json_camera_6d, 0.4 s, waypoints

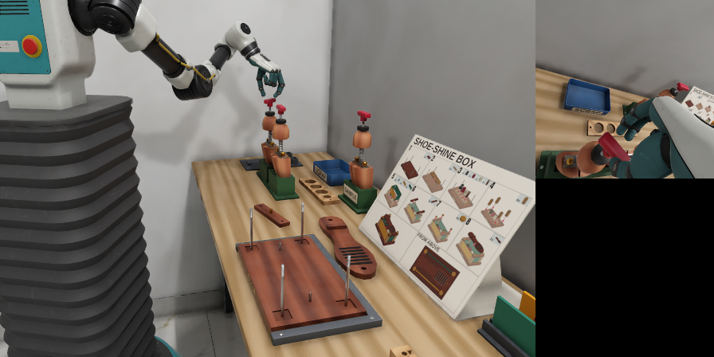R 7 -301 1522, 0 95 32, 97 8 -22, 29, tips 15 25 124, 24 69 125, 7 69 126, -10 39 65, -21 39 58. Base. Camera 536, -1 -94 -33
{"arm": {"position": [0.007, -0.301, 1.522], "rotation": [0.238, -0.314, 0.919, 0.971, 0.081, -0.224], "gripper": 0.029, "thumb": [0.015, 0.025, 0.124], "index": [0.024, 0.069, 0.125], "middle": [0.007, 0.069, 0.126], "ring": [-0.010, 0.039, 0.065], "little": [-0.021, 0.039, 0.058]}, "base": [0.000, 0.000, 0.000]}

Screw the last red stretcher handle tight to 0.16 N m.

{"arm": {"position": [0.007, -0.301, 1.522], "rotation": [-0.541, -0.270, 0.797, 0.841, -0.176, 0.511], "gripper": 0.029, "thumb": [0.014, 0.024, 0.124], "index": [0.024, 0.068, 0.125], "middle": [0.007, 0.070, 0.126], "ring": [-0.010, 0.040, 0.066], "little": [-0.021, 0.039, 0.059]}, "base": [0.000, 0.000, 0.000]}
